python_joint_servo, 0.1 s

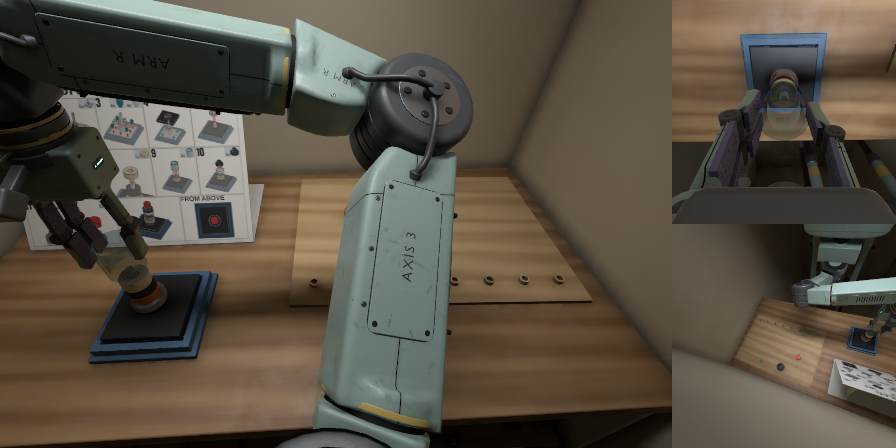R joints 22 116 -66 109 -57 102 -83, 526 261 166, 0 0 -100, -2 -100 0, 47. Torso joints 589. Base. Head -3 43. Camera 238 -4 464, 72 -4 -69, -5 -100 0
arm.servo_j([0.380, 2.022, -1.149, 1.895, -0.997, 1.783, -1.448])
arm.gripper.move(0.047)
torso.move(0.589)
base.move(0.000, 0.000, 0.000)
head.move(-0.050, 0.759)

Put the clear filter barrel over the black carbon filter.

arm.servo_j([0.383, 2.004, -1.167, 1.923, -1.015, 1.763, -1.440])
arm.gripper.move(0.043)
